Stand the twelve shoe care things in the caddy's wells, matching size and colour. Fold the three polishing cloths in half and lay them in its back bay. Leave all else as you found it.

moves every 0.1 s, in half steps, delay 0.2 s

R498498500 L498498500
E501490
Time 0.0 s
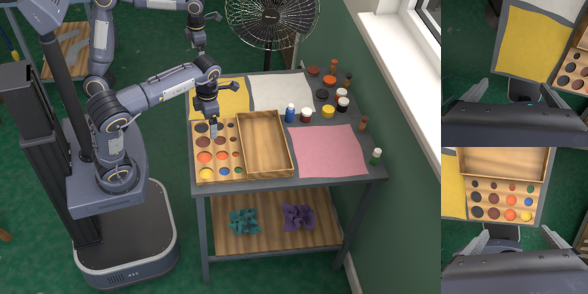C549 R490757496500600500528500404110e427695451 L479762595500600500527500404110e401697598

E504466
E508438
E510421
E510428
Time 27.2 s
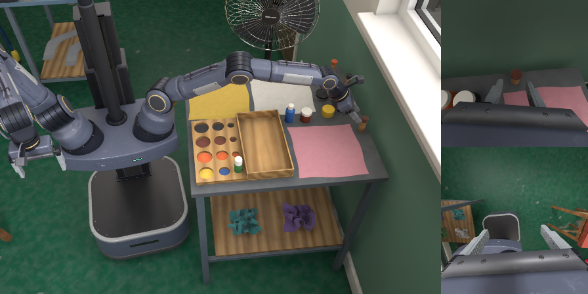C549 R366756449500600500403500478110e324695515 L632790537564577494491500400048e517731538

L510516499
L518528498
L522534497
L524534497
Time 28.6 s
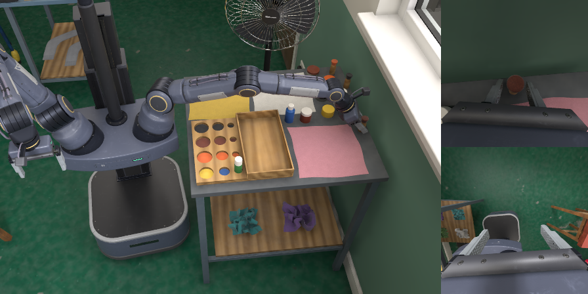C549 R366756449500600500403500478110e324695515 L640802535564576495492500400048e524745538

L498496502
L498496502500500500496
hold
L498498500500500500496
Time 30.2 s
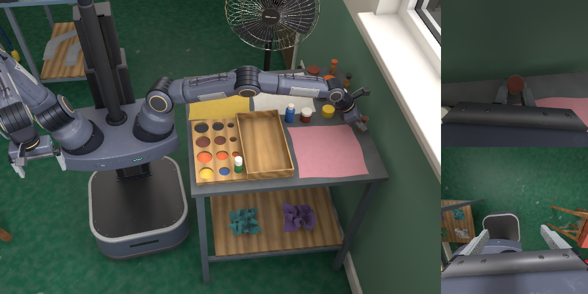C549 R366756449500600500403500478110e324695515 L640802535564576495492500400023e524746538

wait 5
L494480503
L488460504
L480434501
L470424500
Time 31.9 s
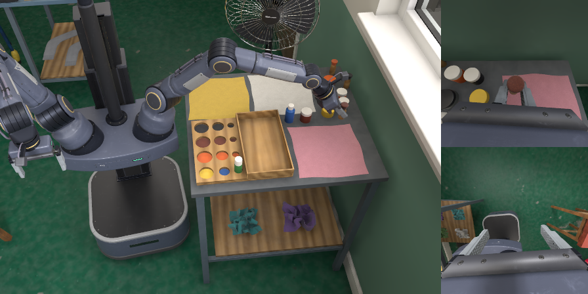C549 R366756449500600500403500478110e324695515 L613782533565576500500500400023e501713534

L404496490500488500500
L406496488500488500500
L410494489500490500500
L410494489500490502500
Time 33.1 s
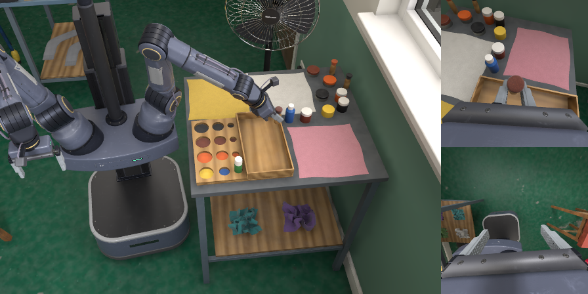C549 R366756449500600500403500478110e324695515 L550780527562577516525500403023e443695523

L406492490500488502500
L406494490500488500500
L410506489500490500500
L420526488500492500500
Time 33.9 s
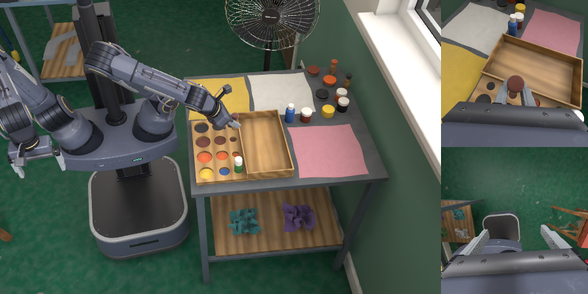C549 R366756449500600500403500478110e324695515 L515785523560576524538500407023e410706519

L500526502
L500508502
hold
hold
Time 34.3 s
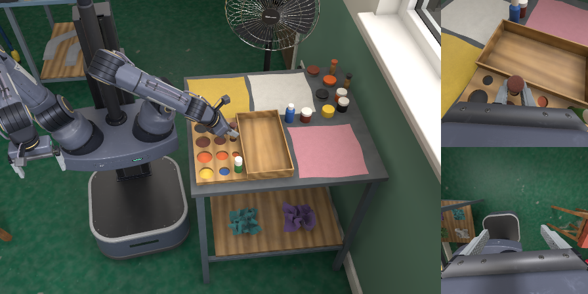C549 R366756449500600500403500478110e324695515 L514795523560576525538500408023e414708513

hold
L500500502
L502500502
L502500500
L502500500
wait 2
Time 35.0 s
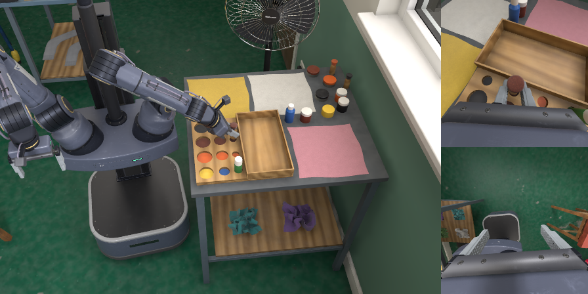C549 R366756449500600500403500478110e324695515 L514795523560576524538500407023e414708513

L500502502
L500504502500498500500
L500508500
L500510500
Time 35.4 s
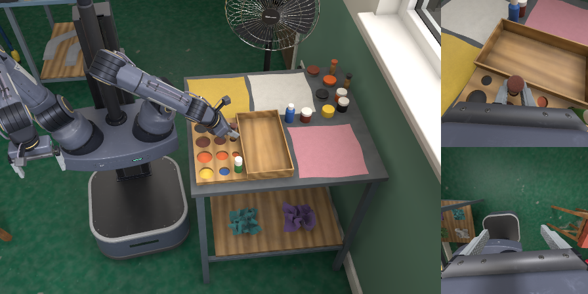C549 R366756449500600500403500478110e324695515 L514796523560576525538500408023e414708512

L498510502
L498510502
L500510502
L500510502
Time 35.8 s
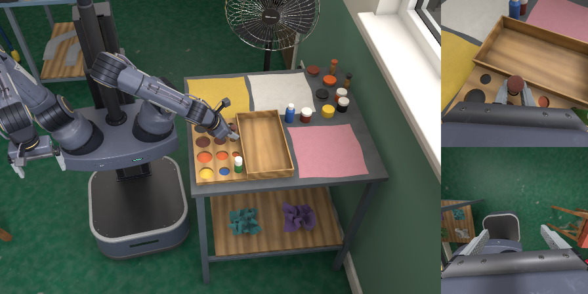C549 R366756449500600500403500478110e324695515 L514798523560576525539500408023e415708510

L500508502
L500504502
L500502502
hold
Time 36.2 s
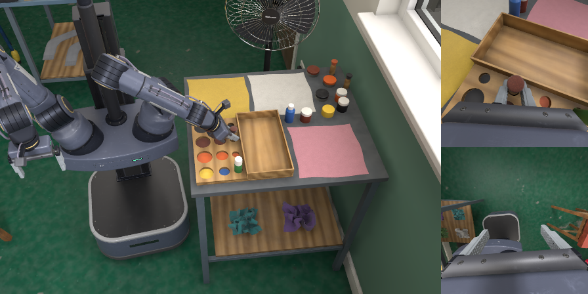C549 R366756449500600500403500478110e324695515 L514800523560576525539500408023e416709509

hold
L500502502500500502519
hold
hold
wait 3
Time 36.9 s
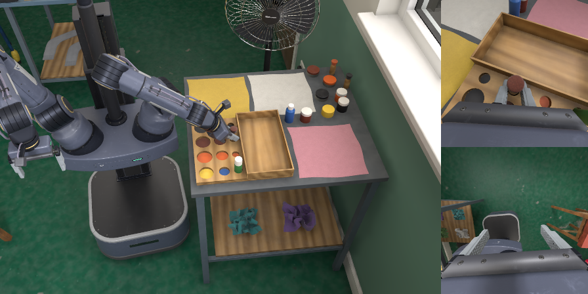C549 R366757449500600500403500478110e324695515 L514800523559577525539501408029e417709509

hold
hold
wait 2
L500482500
L498462498
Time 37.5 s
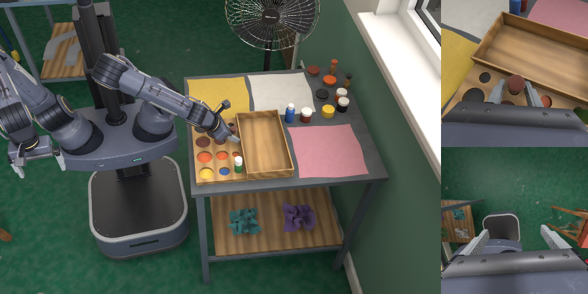C549 R366756449500600500403500478110e324695515 L514800523559577525539501408041e416709509

L494440499
L492426499
L490420499
L492428499
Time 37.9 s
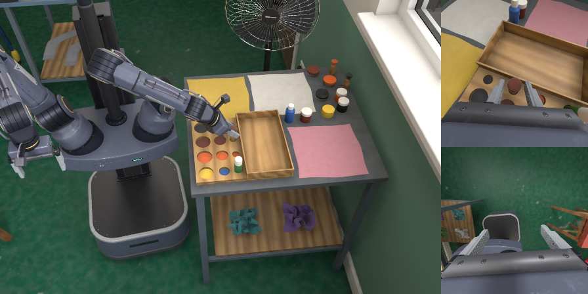C549 R366756449500600500403500478110e324695515 L513789522559577525539500408042e410707517

L494444499
L496462499
L498480502
hold
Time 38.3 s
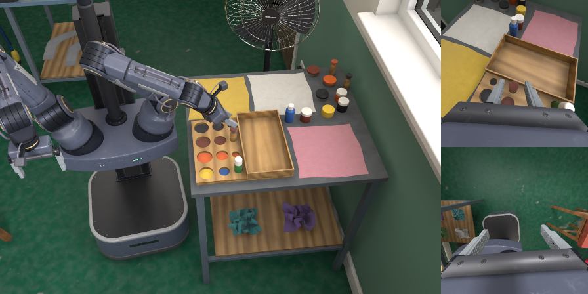C549 R366756449500600501403500478110e324695515 L511777521559577525539500408042e405707523

hold
hold
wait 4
L500500502
L500500498 B500500502
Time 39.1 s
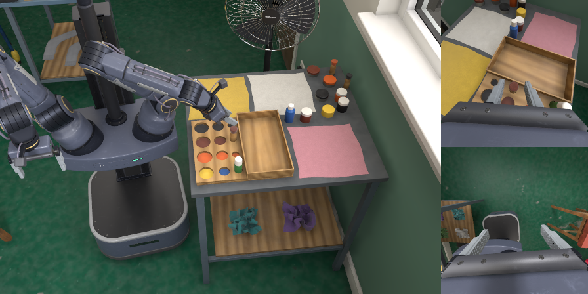C549 R366756449500600500403500478110e324695515 L511775522559577525539501408042e404708524

L497500494498502500500 B499500504
L496500488 B499501506
L496500486500504500500 B499501508
L496500480500504500500 B498501510
L493498477500504500500 B498501512
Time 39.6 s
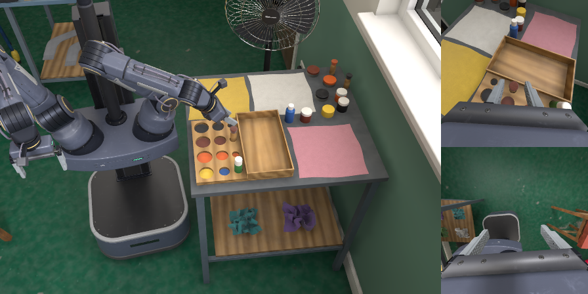C549 R367756449500600500403500476110e325695514 L511775521559577525539500408042e404708524

L491498475500506500500 B498501514
L491500471500508500500 B497501516
L491500469500508500500 B497501517
L489500465498508500500e496500506 B497501518
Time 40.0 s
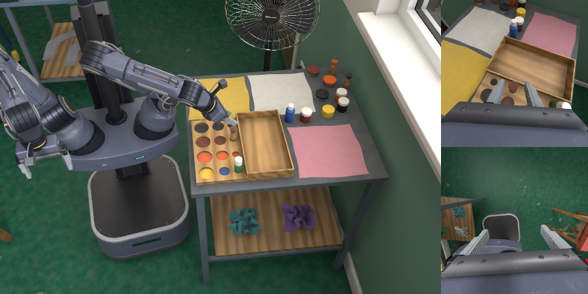C549 R372756449500600500404500473110e326695513 L511775521559577525539501408042e404709525

L490500461498508500500e496500506 B496501520
L488498460500508500500e494502502 B496502521
L487498458500508500500 B496502522
L490500456500508500500 B496502522
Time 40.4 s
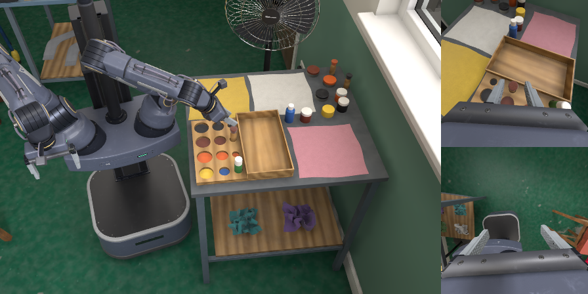C549 R378757449500600500406500467110e329695511 L511775521559577525539500408042e404709528

L488500456500510500500 B496501523
L487500456498510500500 B496501523
L486498453498510500500 B496502524
L487498455500510500500 B496502524
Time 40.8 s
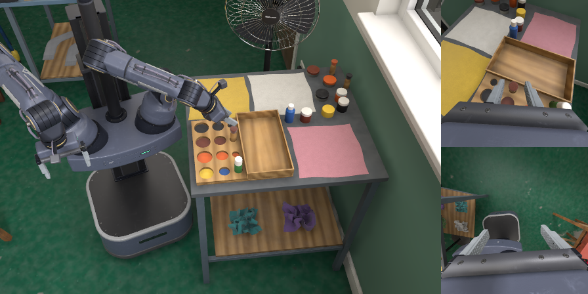C549 R386756450500600500408500461110e332695508 L511775521559576525539500408042e405710530

L487500453500510502500 B496502525
L486500453500510502500 B496502524
L487500454500510500500 B496502524
L488498456498510500500 B496502523
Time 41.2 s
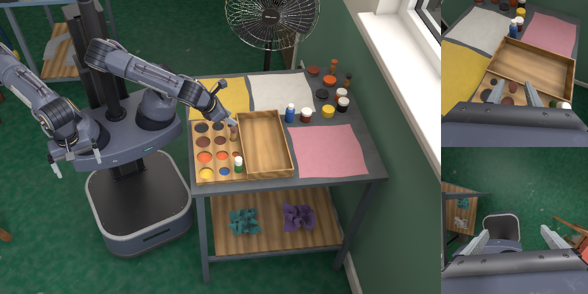C549 R394756452500600500411500454110e336695506 L511775521559577525539500408042e405712533

L486498459498508500500 B496501522
L489500460500508500500 B496501521
L488500463500508500500 B496501519
L491500465500508500500 B497502518
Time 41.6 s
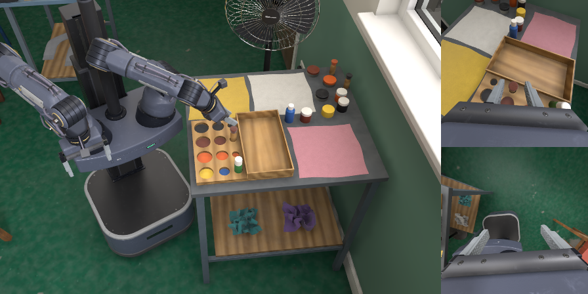C549 R401756454500600500414500448110e341695504 L511775521559577525539500408042e406713535

L490498469500508500500 B497502517
L492500472500506500500 B497501516
L492500475498506500500 B497501514
L493498478 B498501512
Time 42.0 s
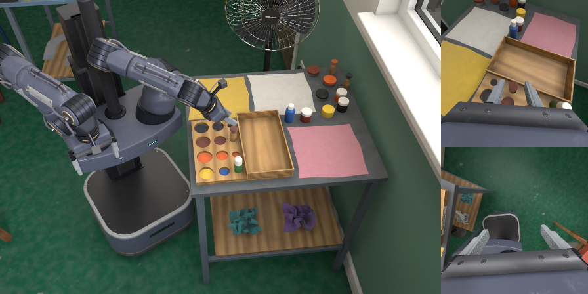C549 R407756456500600500417500444110e344695503 L511775521559577525539501408042e406714537

L496498482500504500500 B499501510
L497500487 B499500508
L496500491499502502500 B499500506
L497498495 B499500504
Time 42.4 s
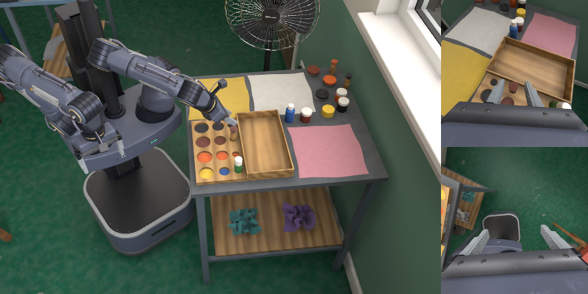C549 R411756457500600500419500441110e346695502 L511775521559576525539500408042e406715538

L499498498500502500500
hold
hold
hold
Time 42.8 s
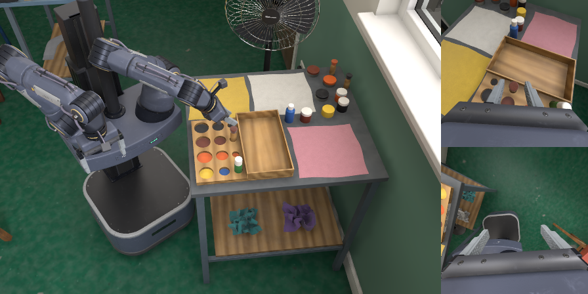C549 R412756458500600500420500440110e347695501 L511775521559577525539501408042e407715538

L514498515500502500500
L531498528
L552498543500504500500
L564498552500506500500
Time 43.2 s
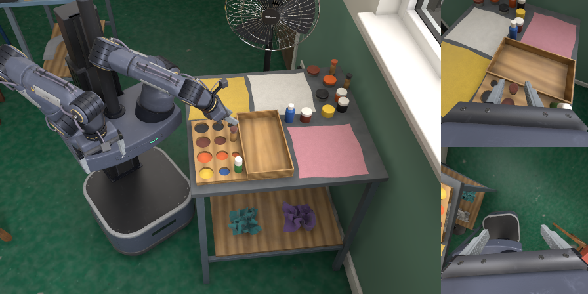C549 R412756458500600500420500440110e347695501 L514775524559577525538501407042e409713538

L574498561500508500500
L577496563498508499500
L579496565498508499500
L579496563500508500500
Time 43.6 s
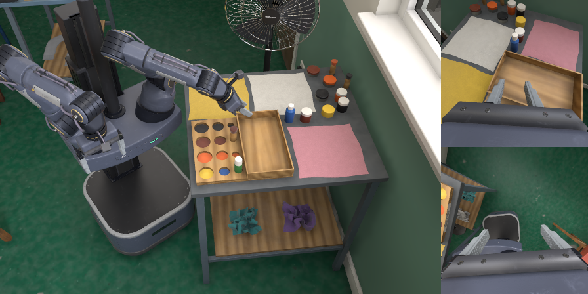C549 R412756458500600500420500440110e347695501 L528775534560577522534501406042e418708539

L577496563500508500500
L575496562500506500500
L575498562501506498500
L579498563501508498500
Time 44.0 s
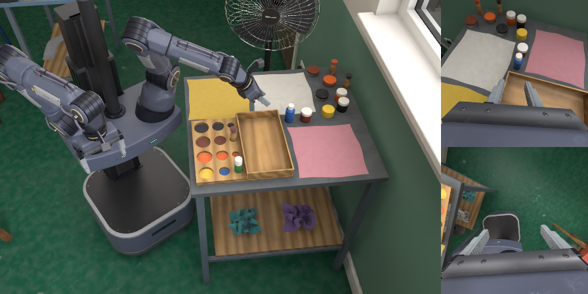C549 R412756458500600500420500440110e347695501 L545775547561577518528500404042e435701545

L578498561500508500500
L575500562500508500500
L575500562501508498500
L577500563498506499500
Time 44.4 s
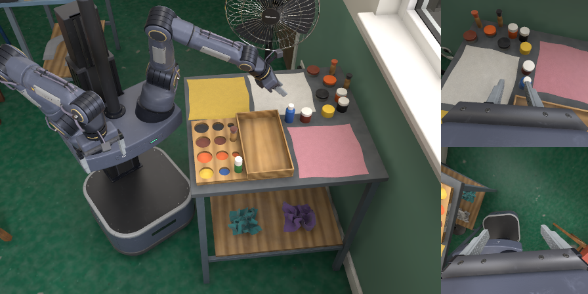C549 R412756458500600500420500440110e347695501 L562775559562577515523501403042e453697553

L578500561498506499500
L577502563500508500500
L576502560501508498500
L576502560499508498500
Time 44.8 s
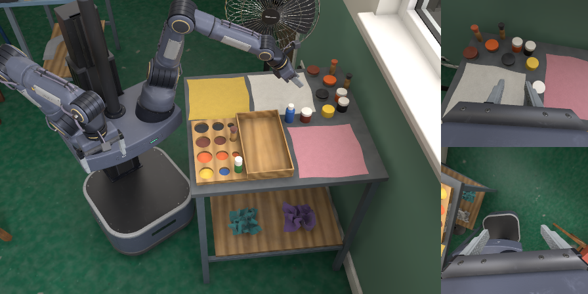C549 R412756458500600500420500440110e347695501 L582775574562577511517501401042e474698567

L575504558498508499500
L578504561500508500500
L577506556500508500500
L577510556500506500500
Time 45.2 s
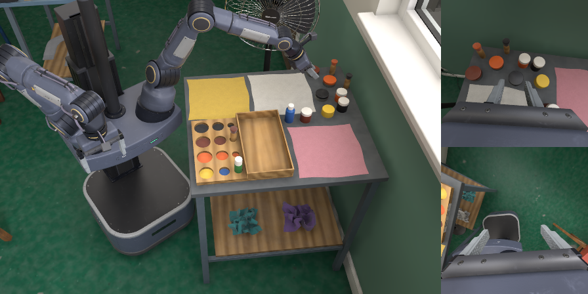C549 R412756458500600500420500440110e347695501 L597776585563577508512500401042e485702574

L579518549500506500500
L580530538
L572540525498502499500
L559544511
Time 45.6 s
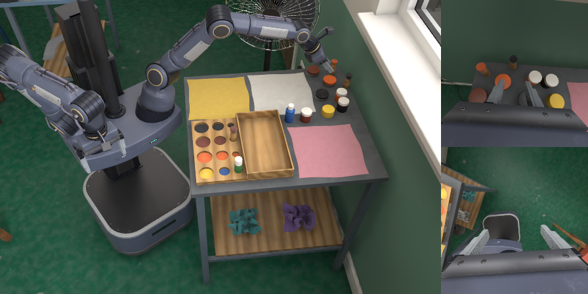C549 R412756458500600500420500440110e347695501 L615779596563577505508501400042e500712579

L545538503
L531526501
L515512500
hold
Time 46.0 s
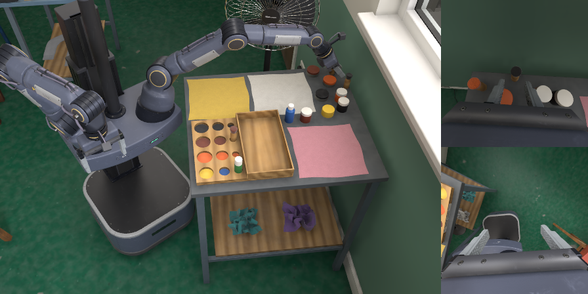C549 R412756458500600500420500440110e347695501 L627788599563577504507500400042e513727582

hold
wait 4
L496494499
hold
hold
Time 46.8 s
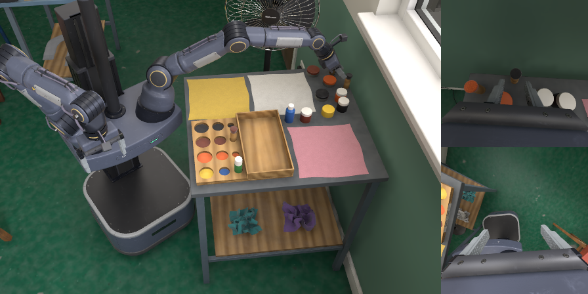C549 R412756458499600500420500440110e347695501 L628789599563577504507500400042e515730582

hold
L504506501
L510516501
L518530501
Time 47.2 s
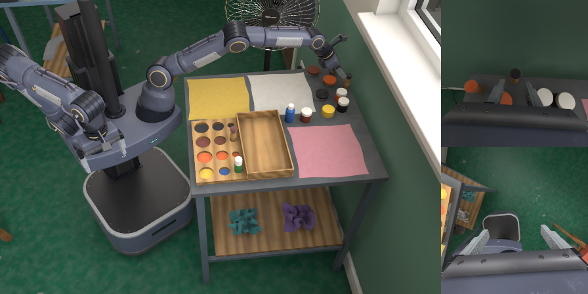C549 R412756458499600500420500440110e347695501 L628788598563577504507500400042e515730582

L523534501
L523536501500502500500
L522534502
L516526501
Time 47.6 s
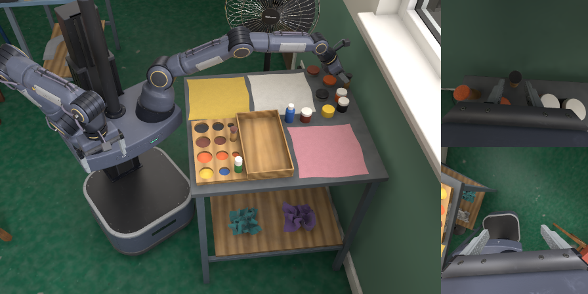C549 R412756458499600500420500440110e347695501 L634796598563577504507500400042e520739583

L511518499
L504506501501500498500
L499500502
hold
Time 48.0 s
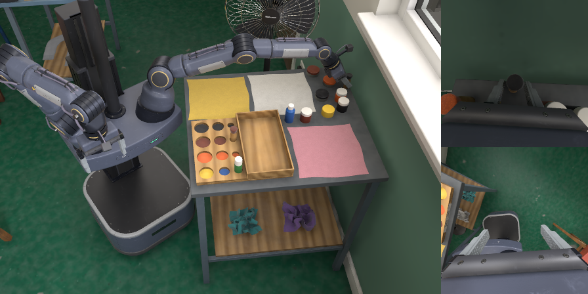C549 R412756458499600500420500440110e347695502 L637801599563578504506500400042e522745584

hold
L498498499500500500496
hold
hold
hold
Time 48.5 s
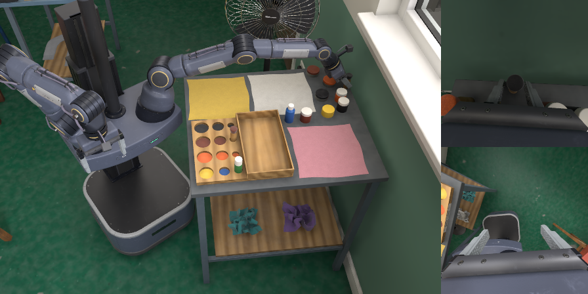C549 R412756458499600500420500440110e347695502 L637801598563577504506500400042e522746584

hold
L498496501500500500496
hold
L498496501500500500496
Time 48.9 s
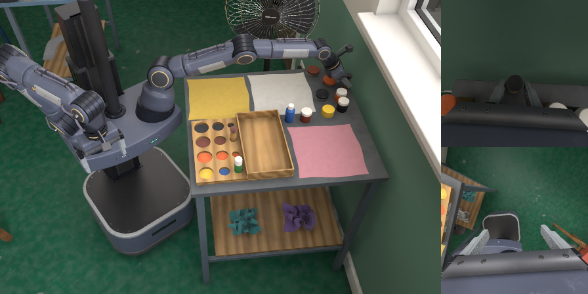C549 R412756458499600500420500440110e347695502 L637801599563577504506500400034e522746584

hold
L498498499500500500496
hold
L496498501501500498496
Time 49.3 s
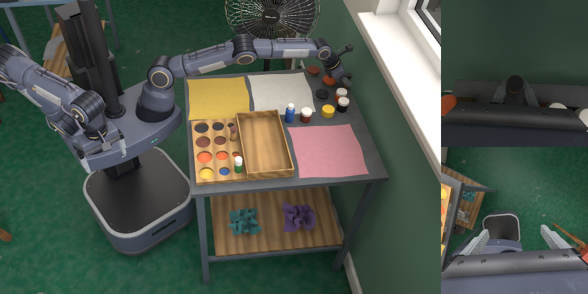C549 R412756458499600500420500440110e347695502 L637801599563577504506500400026e523746584

L496496501
L498496499500500500496
hold
L498498501500500500496
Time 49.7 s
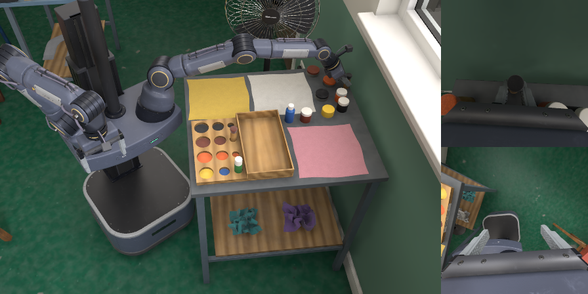C549 R412756458499600500420500440110e347695502 L637801599564577504506500400023e522745584

hold
hold
L492478500
L486456498
L480434498
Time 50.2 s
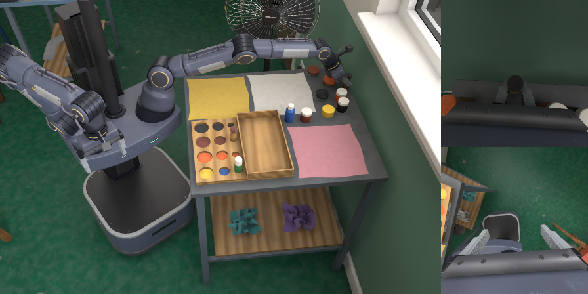C549 R412756458499600500420500440110e347695502 L637801599564577504506500400023e522746584

L470422495
L453426484e460424473
L433440474500498500500e444410465
L419460463500496500500
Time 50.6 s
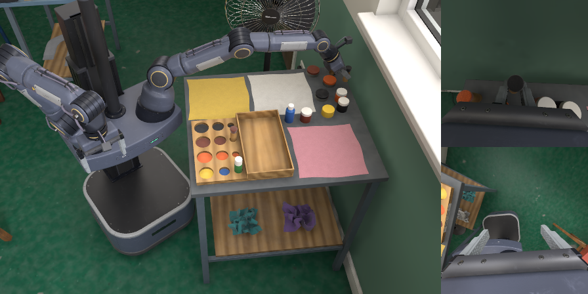C549 R412756458499600500420500440110e347695502 L633789598564577504506500400023e518736583

L414478460
L411486457499498502500
L411488457499496502500
L411488457
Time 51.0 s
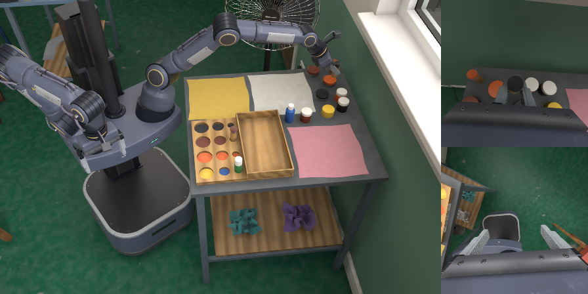C549 R412756458499600500420500440110e347695501 L617780591564577505508500400023e504716577

L411486455
L411488457502498501500
L413490457502496501500
L411490455499496502500
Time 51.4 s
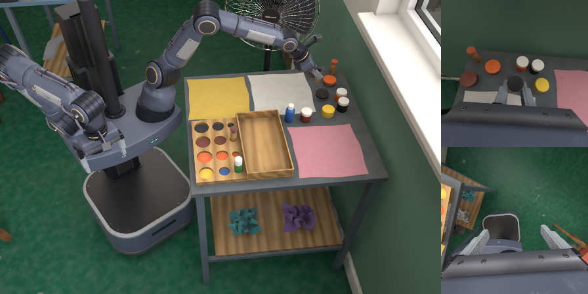C549 R412756458499600500420500440110e347695501 L598777582564577506509500400023e487703574

L411490455499496502500e424474473
L411492455
L411494455
L413496457500496500500
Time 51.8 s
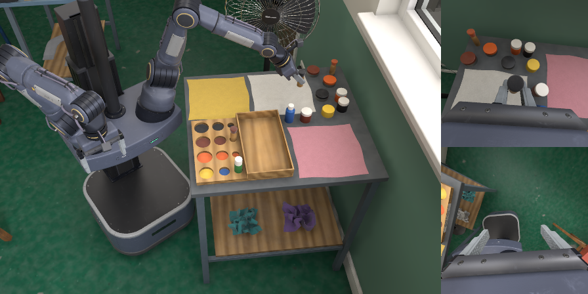C549 R412756458499600500420500440110e347695501 L578776572563577507512500401023e471696571

L411496457
L411498455502496501500
L411498455
L413498455500496500500
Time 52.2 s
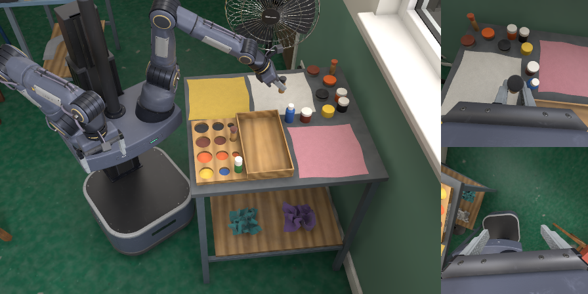C549 R412756458499600500420500440110e347695501 L559775563563577508513500401023e453693564

L413500457
L411502455500496500500
L411502457
L409502454500498500500
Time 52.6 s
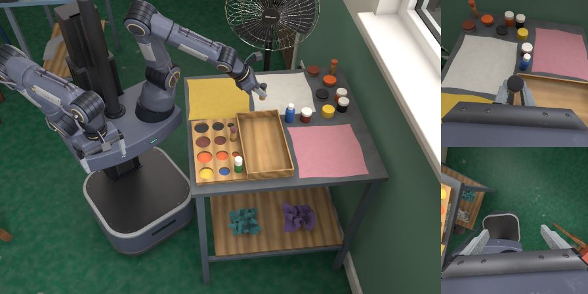C549 R412756458499600500420500440110e347695501 L540776554563577510515500401023e434695558

L413504457500498500500
L422522460
L436542469499498502500
L463560483
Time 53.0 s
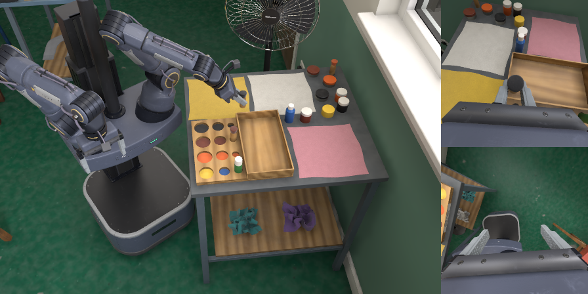C549 R412756458499600500420500440110e347695501 L521776544563577512518500402023e413702554

L485568495
L499560502
L501542502
L499522502
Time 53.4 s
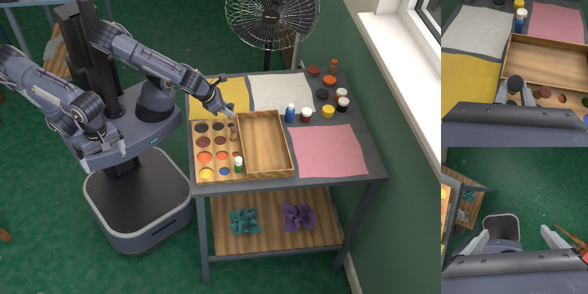C549 R412756458500600500420500440110e347695501 L512788540562577513519501402023e407707549

hold
hold
hold
hold
